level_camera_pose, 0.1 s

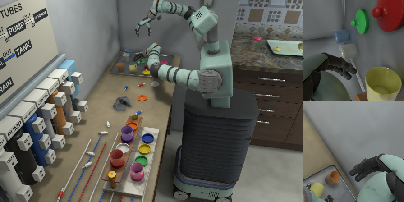R -52 586 1556, 0 100 0, -100 0 -7, 62, tips 12 2 105, 20 77 106, 5 76 105. L -116 795 1557, -72 68 -16, 21 0 -98, 66, tips 13 0 104, 20 -79 105, 5 -79 105. Base. Camera 1727, 0 59 81, 100 0 0
R487646639500600500400500493062t500500500i500500500m500500500 L471699639428568484521500402066t500500500i500500500m500500500 B500500500

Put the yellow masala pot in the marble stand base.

Ri500501500 L471699639428568488516500401066
